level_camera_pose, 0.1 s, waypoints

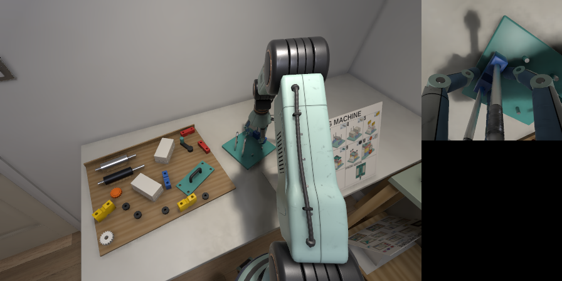R 211 678 643, 8 100 4, -77 9 -64, 41, tips 0 -29 147, 25 14 147, -25 15 147. Base. Head -39 48. Camera 721, 0 74 67, 100 0 0
R553670411508600504423509436041t500500500i500500500m500500500 B500500500 E500500

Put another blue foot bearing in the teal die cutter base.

R553654411509600504423509437042t500500501i499500500 E501500
